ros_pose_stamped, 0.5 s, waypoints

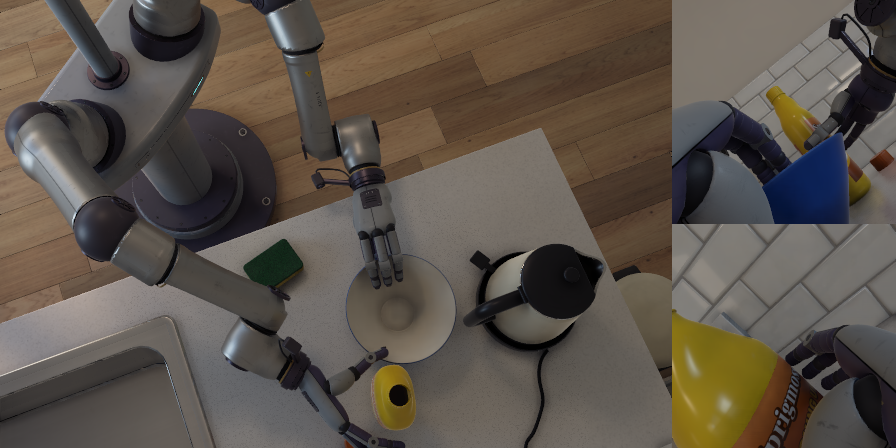R 815 -302 1016, 77 62 -17, 62 -78 -1, 106, tips 16 -23 130, 30 126 130, 6 126 131, -19 126 128. L 692 -121 975, 60 -58 -55, -32 46 -83, 46, tips 17 -21 137, 25 -83 138, 5 -84 138, -15 -84 134. Camera 756 -375 2246, -13 22 -97, 86 51 0
right_pose: {position: {x: 0.8146, y: -0.3017, z: 1.0161}, orientation: {x: -0.723, y: -0.249, z: -0.607, w: 0.217}}
right_gripper: {position: 0.1056}
right_thumb: {thumb_x: 0.0161, thumb_y: -0.0231, thumb_z: 0.1296}
right_index: {index_x: 0.0297, index_y: 0.1263, index_z: 0.1302}
right_middle: {middle_x: 0.0055, middle_y: 0.1260, middle_z: 0.1314}
right_ring: {ring_x: -0.0187, ring_y: 0.1258, ring_z: 0.1276}
left_pose: {position: {x: 0.6916, y: -0.1206, z: 0.9753}, orientation: {x: -0.301, y: 0.829, z: -0.425, w: 0.205}}
left_gripper: {position: 0.0461}
left_thumb: {thumb_x: 0.0166, thumb_y: -0.0208, thumb_z: 0.1372}
left_index: {index_x: 0.0254, index_y: -0.0833, index_z: 0.1381}
left_middle: {middle_x: 0.0055, middle_y: -0.0836, middle_z: 0.1378}
left_ring: {ring_x: -0.0148, ring_y: -0.0841, ring_z: 0.1340}

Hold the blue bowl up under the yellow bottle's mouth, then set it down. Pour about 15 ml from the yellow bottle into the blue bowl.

right_pose: {position: {x: 0.8146, y: -0.3016, z: 1.0162}, orientation: {x: -0.723, y: -0.249, z: -0.607, w: 0.217}}
right_thumb: {thumb_x: 0.0162, thumb_y: -0.0183, thumb_z: 0.1328}
right_index: {index_x: 0.0292, index_y: 0.1181, index_z: 0.1358}
right_middle: {middle_x: 0.0055, middle_y: 0.1176, middle_z: 0.1370}
right_ring: {ring_x: -0.0183, ring_y: 0.1173, ring_z: 0.1332}
left_pose: {position: {x: 0.6915, y: -0.1205, z: 0.9753}, orientation: {x: -0.301, y: 0.829, z: -0.425, w: 0.205}}
left_gripper: {position: 0.0298}
left_thumb: {thumb_x: 0.0167, thumb_y: -0.0298, thumb_z: 0.1373}
left_index: {index_x: 0.0240, index_y: -0.0739, index_z: 0.1381}
left_middle: {middle_x: 0.0055, middle_y: -0.0742, middle_z: 0.1377}
left_ring: {ring_x: -0.0144, ring_y: -0.0748, ring_z: 0.1340}
